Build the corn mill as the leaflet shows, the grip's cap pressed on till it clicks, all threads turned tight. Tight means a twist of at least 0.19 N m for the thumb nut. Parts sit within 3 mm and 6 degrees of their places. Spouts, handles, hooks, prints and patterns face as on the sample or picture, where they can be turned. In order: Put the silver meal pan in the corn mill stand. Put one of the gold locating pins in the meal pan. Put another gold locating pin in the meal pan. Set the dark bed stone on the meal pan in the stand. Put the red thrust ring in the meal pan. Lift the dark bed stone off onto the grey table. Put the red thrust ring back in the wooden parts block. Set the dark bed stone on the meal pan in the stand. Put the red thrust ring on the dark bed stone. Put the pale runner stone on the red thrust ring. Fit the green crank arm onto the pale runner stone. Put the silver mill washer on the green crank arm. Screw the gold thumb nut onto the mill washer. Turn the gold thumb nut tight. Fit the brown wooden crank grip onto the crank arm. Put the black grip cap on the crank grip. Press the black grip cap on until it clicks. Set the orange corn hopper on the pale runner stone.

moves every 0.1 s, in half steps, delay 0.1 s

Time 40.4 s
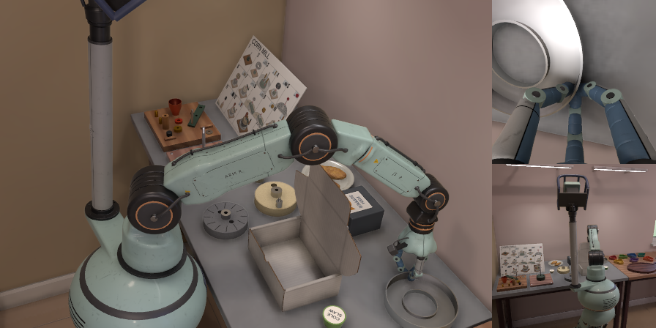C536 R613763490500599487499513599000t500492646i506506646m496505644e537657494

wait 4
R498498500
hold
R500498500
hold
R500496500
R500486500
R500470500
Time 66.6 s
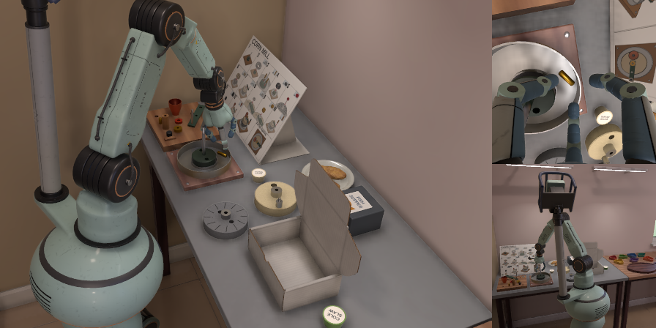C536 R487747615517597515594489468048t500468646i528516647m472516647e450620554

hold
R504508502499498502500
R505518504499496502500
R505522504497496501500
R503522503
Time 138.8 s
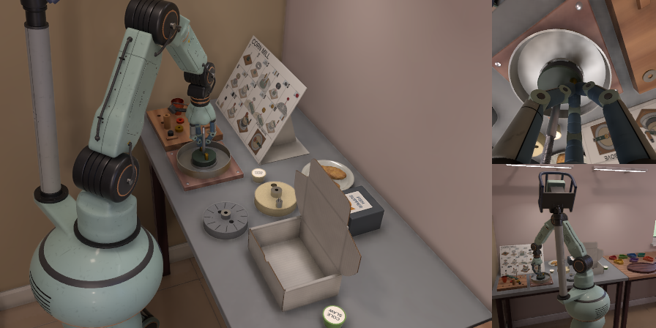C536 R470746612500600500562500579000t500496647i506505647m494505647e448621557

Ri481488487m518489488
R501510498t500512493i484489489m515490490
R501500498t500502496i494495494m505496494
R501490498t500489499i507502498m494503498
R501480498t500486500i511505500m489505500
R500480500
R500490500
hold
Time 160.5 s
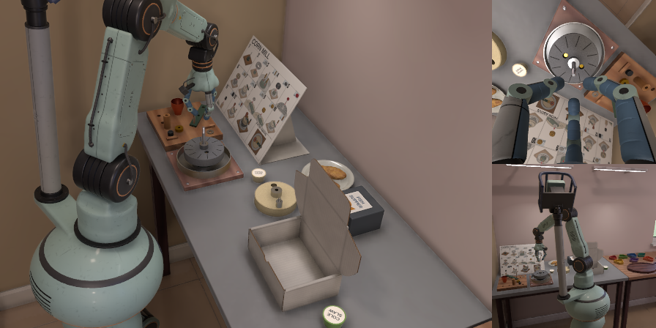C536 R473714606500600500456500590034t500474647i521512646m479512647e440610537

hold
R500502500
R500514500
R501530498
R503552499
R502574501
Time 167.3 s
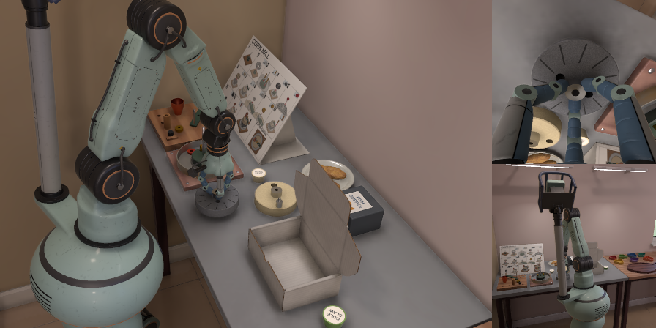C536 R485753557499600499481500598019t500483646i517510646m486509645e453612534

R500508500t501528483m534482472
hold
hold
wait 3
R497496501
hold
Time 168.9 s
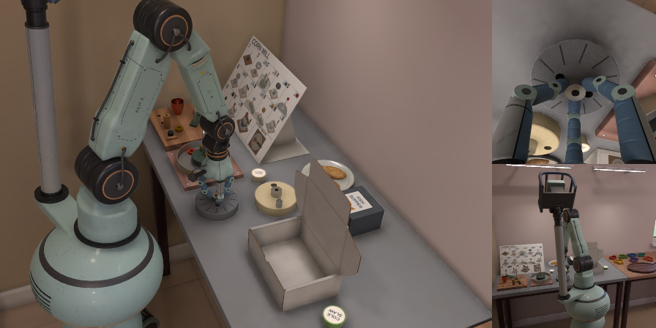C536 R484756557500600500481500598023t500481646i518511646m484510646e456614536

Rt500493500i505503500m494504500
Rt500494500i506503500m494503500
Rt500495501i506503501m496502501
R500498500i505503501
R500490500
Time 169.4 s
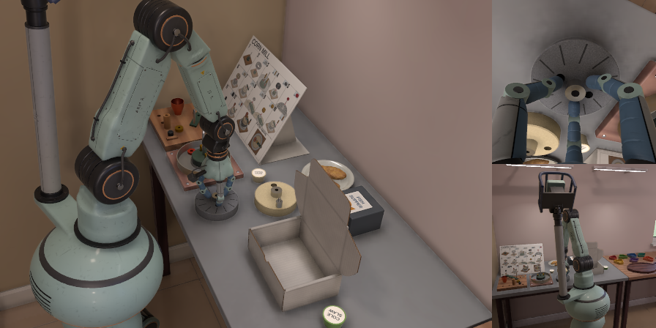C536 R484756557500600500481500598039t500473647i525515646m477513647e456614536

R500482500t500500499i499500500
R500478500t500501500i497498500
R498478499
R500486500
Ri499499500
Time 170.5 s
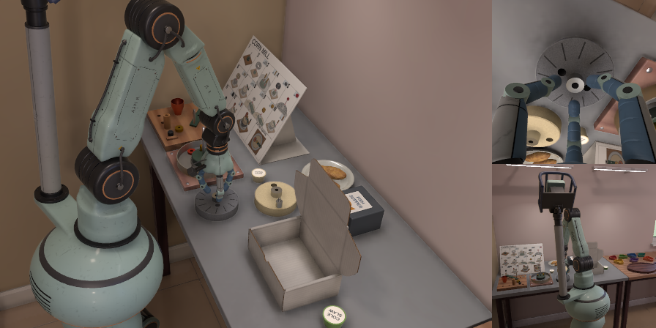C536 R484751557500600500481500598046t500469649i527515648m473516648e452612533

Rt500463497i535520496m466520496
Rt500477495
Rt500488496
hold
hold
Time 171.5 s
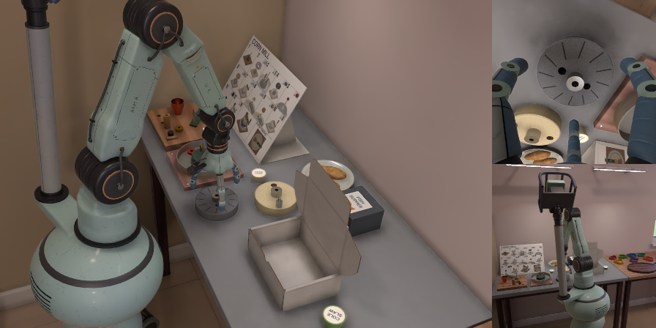C536 R484749557500600500481500598126t500430647i561535647m438536647e449610531

R477458560500512500500t500505500i489494500m510494500
R467474582500518500500t500505500i490494500m510494500
R463484595501522503500t500505500i490494500m510494500
R461488601501524503500t500507500i490494500m510494500
R462488599502522501500t500508500i490494500m510494500
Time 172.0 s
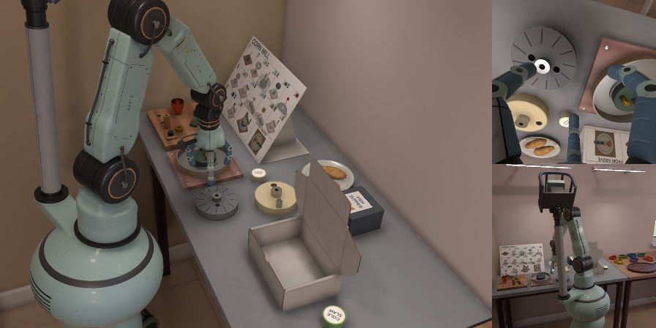C536 R478741574500600499495501600101t500438647i549528647m451528647e444609533

R462488599502522501500t500509500i490494496m510494496
R461488601502524501500t500509500i490494492m510494492
R461490601502524501500t500509500i488493487m512493487
R463496597502522501500t500510497i490494490m511494490
R462506595501522503500t500512492i496498494m504498494
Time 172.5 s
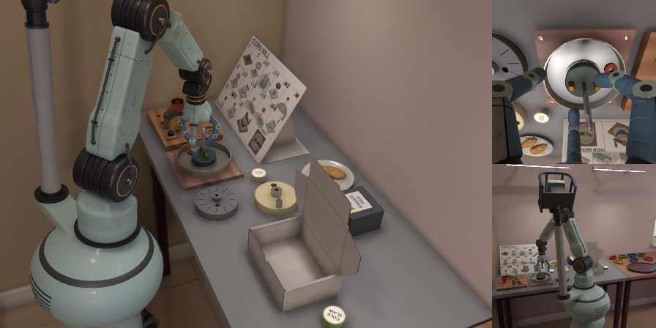C536 R466737604500600499519501598063t500453647i529517636m468517637e443615548

R467528582503518503500t500512489i497499498m498502503
R477554560504512502500t500512489i498499499
R488560534503508499500t500509497i496498498m506497497
R496546514t500507502i488493493m517490488
R498526504t500495504i500500501m503498496
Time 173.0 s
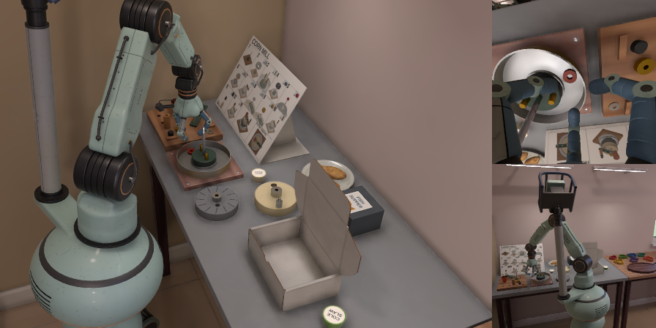C536 R460746620500600499531501595046t500470634i525514632m471517636e443622561

R500512500t500498497i503502502m498501501
Rt500500495
Rt500501497i499500500m501499500
Rt500507497i489494494m511493494
R501504498t500500499i498498499m503498499
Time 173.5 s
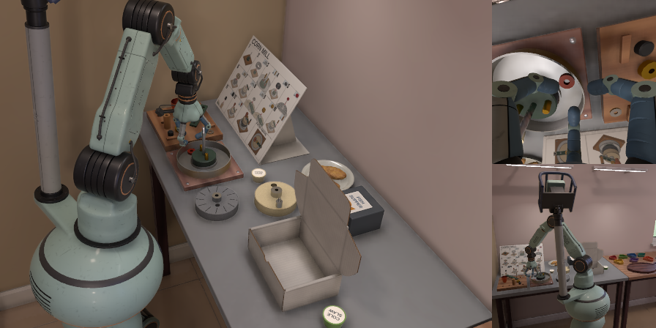C536 R460750621500600500532500595039t500470633i523513632m477513632e444624563

R502516496499500502500t500500499i504502502m496502502
R502528496
R501536498498500499500t500500501
R500536500
R500532500
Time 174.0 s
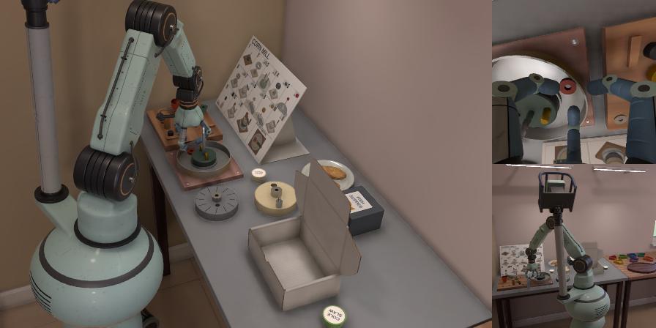C536 R460755620499600499531501595040t500471632i524514633m476514633e445627566

R500526500
R500520500
R500512500
R500506500
hold
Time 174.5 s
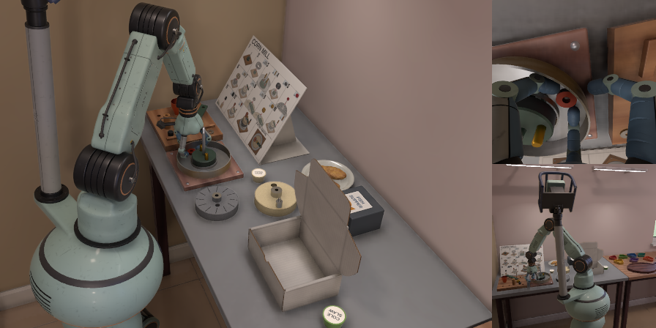C536 R460762620500600499531501595041t500472633i524514633m475514633e446630569

hold
Rt500507500i496497500m504498500
hold
Ri495497500m504498500
Rt500499500i499500500
Rt500499499i498499498m502499499
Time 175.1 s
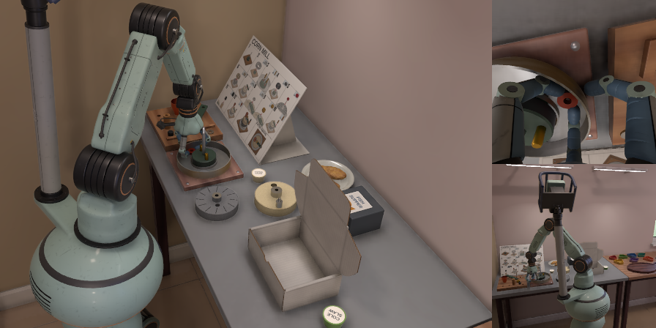C536 R460762620500600499531501595031t500478633i520511633m479512632e446630570

Rt500502498i495498497m505497497
hold
Rt500504498i496498498
Rt500504499m503496499
hold
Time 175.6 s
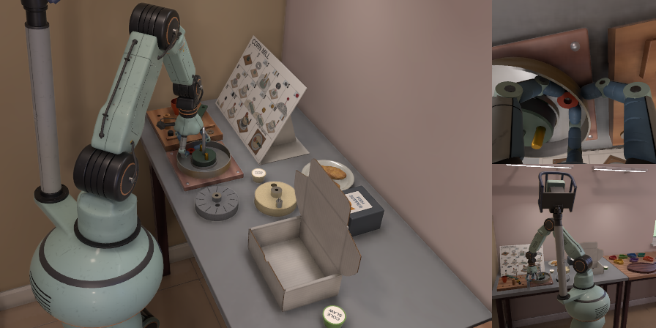C536 R460762620500600499531501595026t500478632i515509630m481513631e446630570

Ri499499500
R500496500m503495498
R500492500
R499486502
R499484502
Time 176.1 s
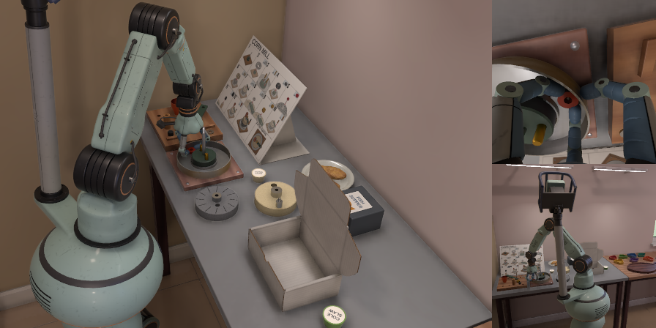C536 R460761620500600499531501595025t500478632i515509630m481512632e446630569

R500488500m502494498
hold
R500498500m501495498
Rt500503498i501500500
R500500500t500502499
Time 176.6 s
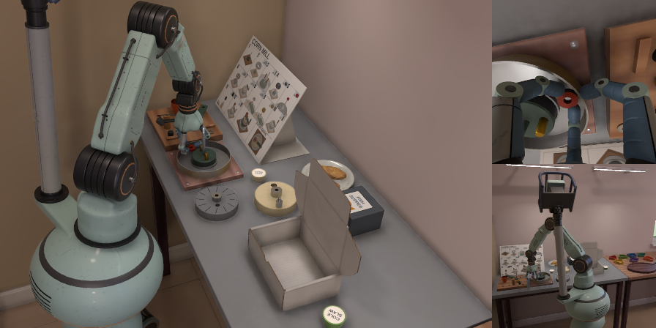C536 R460759620500600499531501595026t500478633i515509630m480511632e446628568

R500498500
R500492500t500503498m503496498
R500486500t500504498i499500500
R500482500m504495498
R500482500
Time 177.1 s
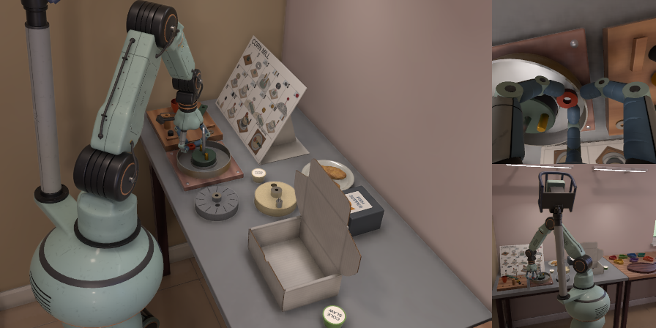C536 R460757620500600499531501595026t500478633i515509630m480511632e445628567

R500484500
R500488500
Rt500503498m503495498
Rm503496498
Ri501500500
hold
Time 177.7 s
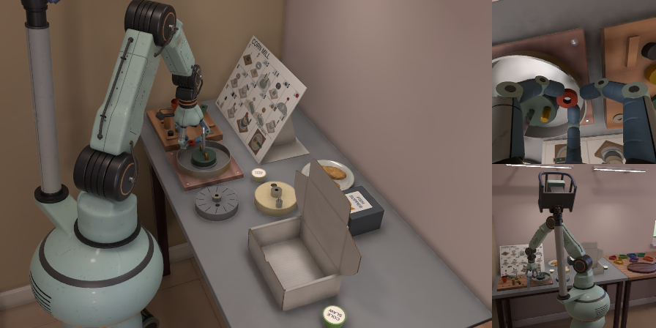C536 R460754620500600499531501595026t500478633i515509630m480511633e445626565

R500500504500502500500m502496498
R501498513500506500500
R501496529500512500500
R501496544500520500500i499500500m503496497
R501496555500524500500t500504498m504495497
R501496559502526501500
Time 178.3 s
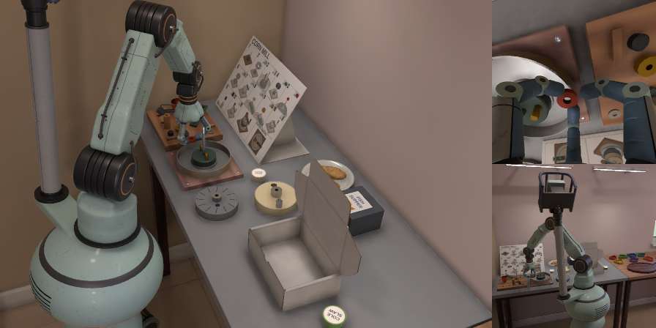C536 R460753628500600499542501591026t500478632i515509630m480511632e445629569

R502498557502526501500
R502500551500524500500
R500510541500518500500
R501524524502510501500
R501532509
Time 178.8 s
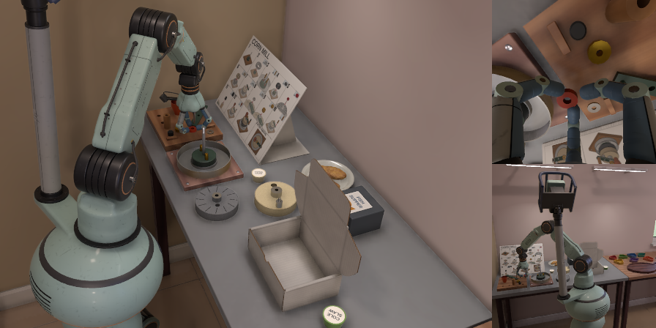C536 R460753641499600499559501581026t500478632i515509630m480511632e445636576

R501530503
R500526500
R500520500t500503498m503496498
R500514500
R500504500
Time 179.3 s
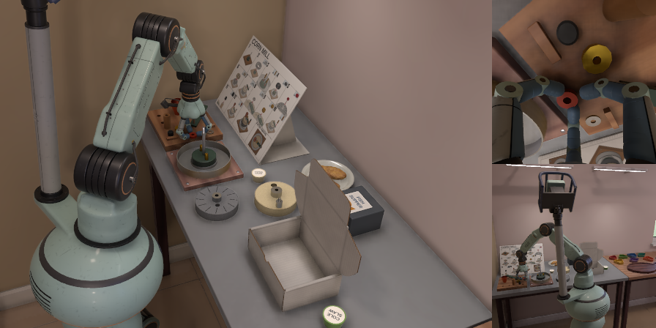C536 R460761642499600500561501580026t500478632i515509630m480511632e446640579

Rt500504498
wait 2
Rt500502499m502497499
Rt500499500m500499500
Rt500498500i502501500m498501500
Rt500496500i504502500m496502500
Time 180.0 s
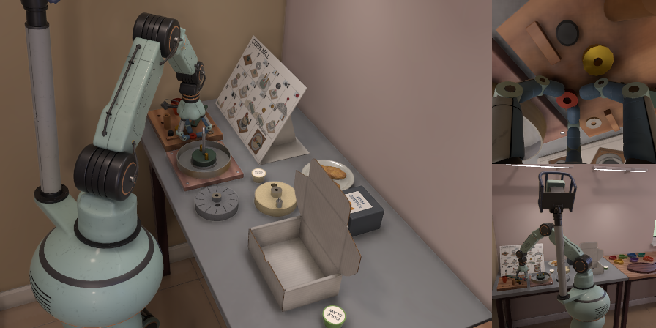C536 R460761642499600500560501580026t500477632i515509630m480511632e446640579

Rt500495500i507504501m495503500
Ri507504502m497502500
Rm499501500
Ri503502501
Ri502501501
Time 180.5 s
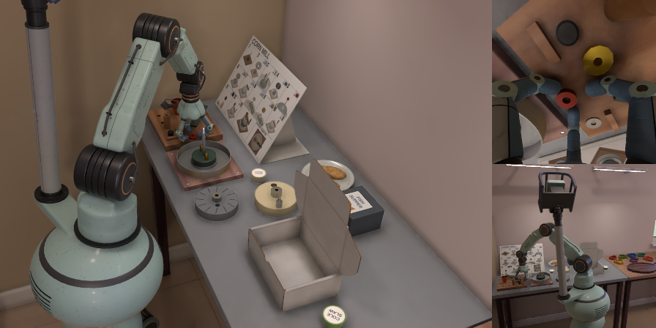C536 R460761642499600500560501580039t500472632i522513632m475514632e446640579

Rt500501500
R500494500
R500482500
R500460500
R500434500
R500412500
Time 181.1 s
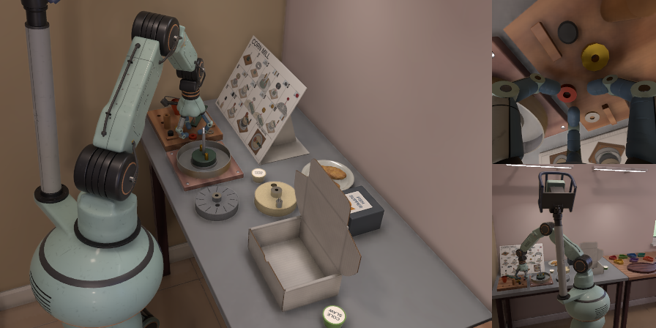C536 R460757642499600500560501580040t500472632i524514632m475514632e445638577

R499400497
R503398488
R507400475498496499500
R513410454498490499500
R520436428498484499500
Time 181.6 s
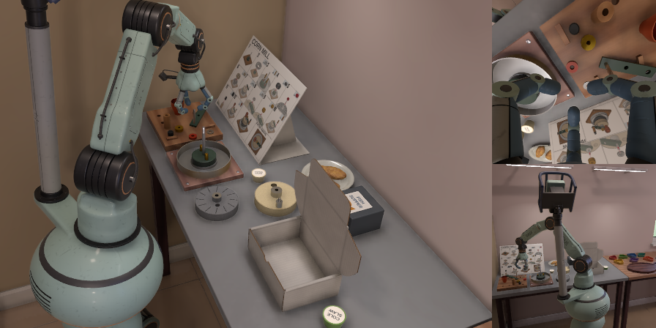C536 R461730639499600500559500580040t500472632i524514632m475514632e442625566

R526462409500480500500
R530482400500478500500
R530494395497478501500
R529498397497478501500
R529500397498478499500
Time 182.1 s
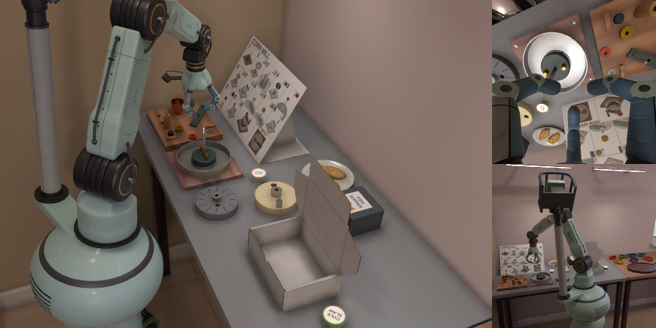C536 R468720615499600500544500590040t500472632i524514632m475514632e441613545

R530500395498478499500
R530500395498476499500
R530500395498476499500
R531498398496478498500
R531500398496478498500
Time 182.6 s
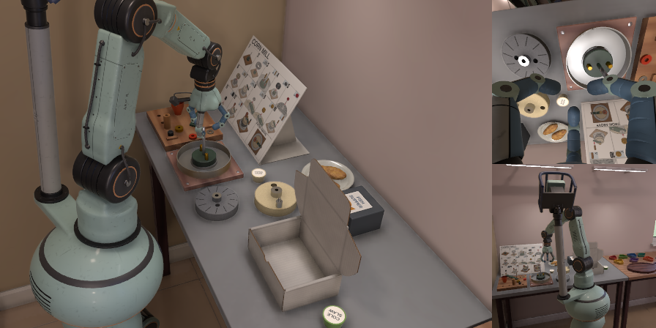C536 R476720586499600500523500597040t500472632i524514632m475514632e437606527

R531512398498478499500
R528530403498480499500
R523556421498484499500
R518584449498488499500
R511596474
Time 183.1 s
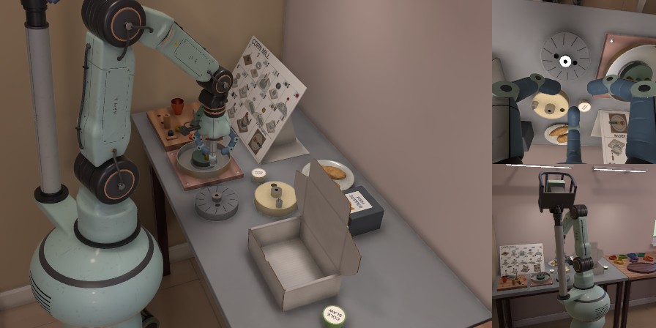C536 R483726560499600500504500600040t500472632i524514632m475514632e434605520

R504596491
R500576500
R500550500
R500528500
hold
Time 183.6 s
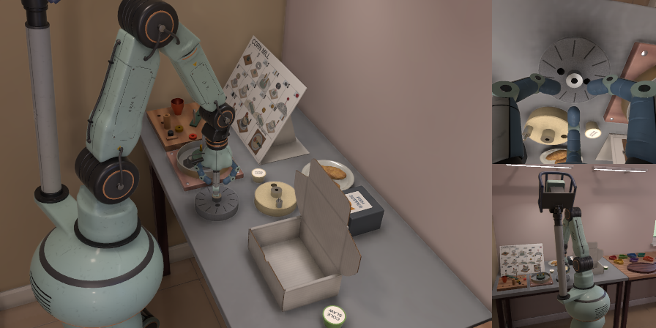C536 R484748557499600499501501600040t500472632i524514632m475514632e449610531

hold
hold
hold
R500512500
R500526500500498500500
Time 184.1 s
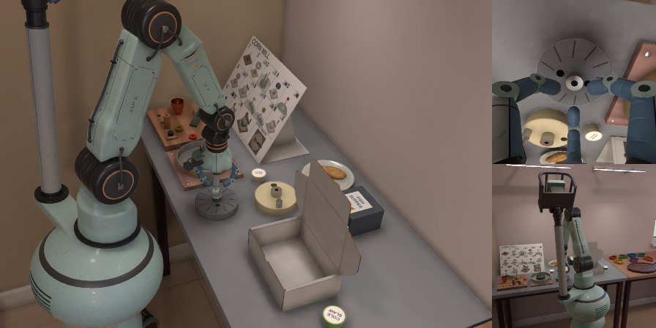C536 R484750557500600499501501600040t500472632i524514632m475514632e450611532

R500536500
R499538502
R500534500
R500524500
R500512500
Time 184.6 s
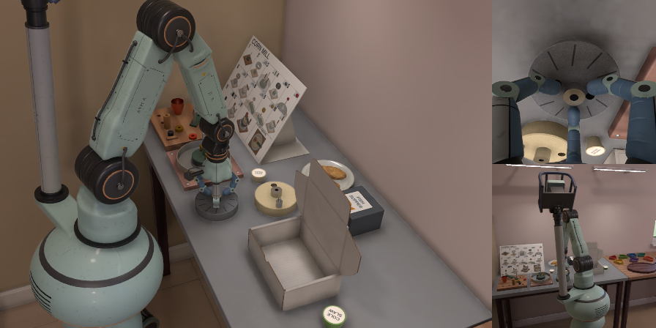C536 R484759557499600499501501600040t500472632i524514632m475514632e457615537

hold
hold
Rt500505500i496498500m504498500
hold
Rt500504500i496498500m504498500
Rt500503500i496498500m504498500
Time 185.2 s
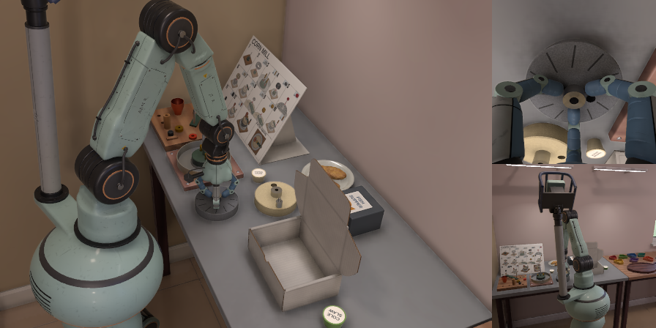C536 R484760557499600499501501600032t500477632i521512632m478512632e459616538

Ri496498500m504498500
Rt500503500i496497500m504498500
Rt500503500i498499500m504498500
Rt500501500i501500500m504498500
Rt500502498i495497497m504497497
Rt500509493i485491489m513492490
Rt500513491i480489485m517490486
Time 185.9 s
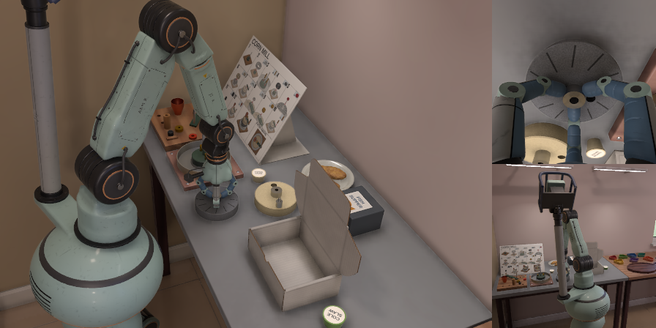C536 R484760557499600499501501600024t500480633i518510633m484510633e458616538

Ri482490486
Rt500512493i482490487
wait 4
R500498500
hold
hold
R500488500
R500478500
R500472500t500514491i480489484m519490485
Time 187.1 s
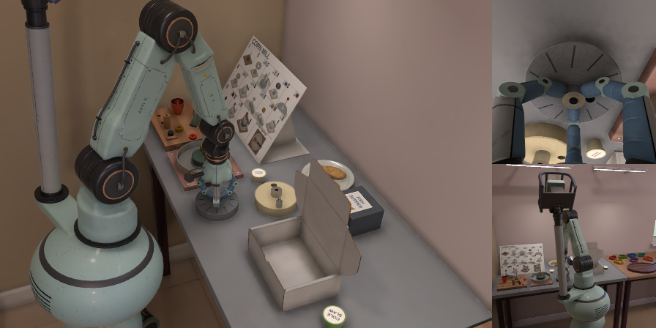C536 R484759557499600499501501600022t500481632i516509633m484509632e458616538

R500472500t500516489i478488481m521489482
R500474500t500517487i476487478m523488479
hold
Rm523487479
hold
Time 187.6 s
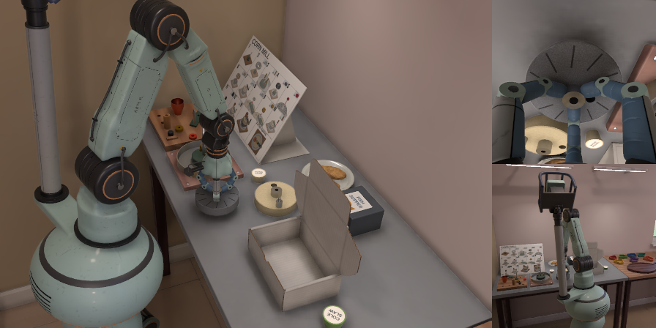C536 R484754557499600499501501600021t500481632i516509633m484509632e454613535

hold
hold
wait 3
R498484499
R498466499
R500440500
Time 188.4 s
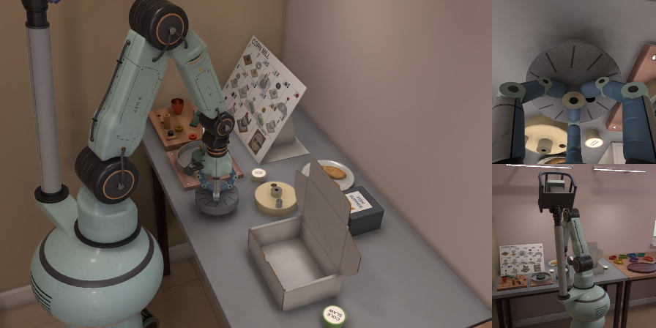C536 R484753557499600499501501600021t500481632i516509633m484509632e454613535

R500418500
R498402506
R496394515500498500500
R490400539500494500500
R486412564500490500500
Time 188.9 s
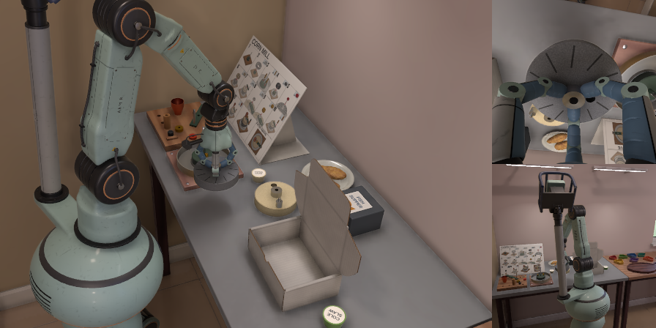C536 R483730560500600499499501600021t500481632i516509633m484509632e438606523

R482434582499486502500
R478448591499486502500
R478456597500486500500
R477460599502484501500
R476460601501484503500
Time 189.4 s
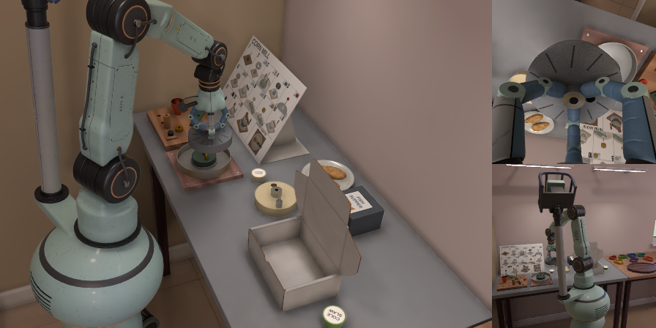C536 R478715583500600498487502599021t500481632i516509633m484509632e435605523

R476466596501484503500
R478492586502486501500
R483518569500490500500
R492528540500494500500
R496524514
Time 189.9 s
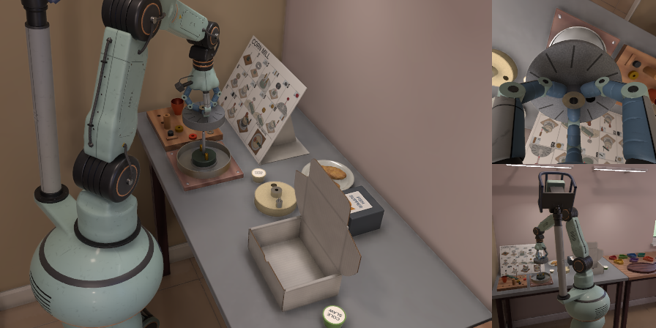C536 R473714605499600497475503597021t500481632i516509633m484509632e440609536

R498512499
R499500497502500501500
hold
hold
R502502501
